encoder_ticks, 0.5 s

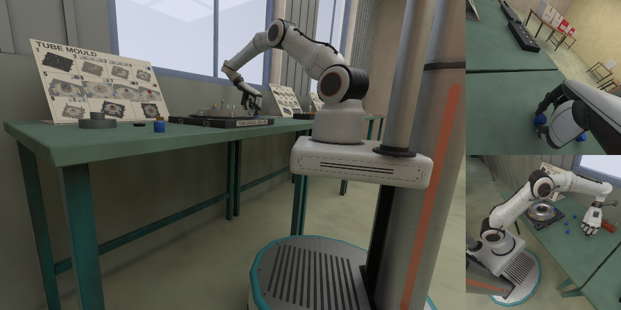R joints 38 47 59 -70 120 89, 483 -480 844, 0 -1 -100, -97 -26 0, 4, tips 15 47 175, 35 83 178, 9 62 99, -14 57 89, -30 56 80. Torso joints 378. Base. Camera 135 793 888, 33 -92 -21, -94 -34 3
2478,2580,2722,1251,3414,3060,4,15,47,175,35,83,178,9,62,99,-14,57,89,-30,56,80,378,0,0,2048

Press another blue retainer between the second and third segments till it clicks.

2455,2512,2772,1232,3518,3082,0,27,60,171,25,69,173,9,62,92,-14,58,81,-30,58,74,378,0,0,2048
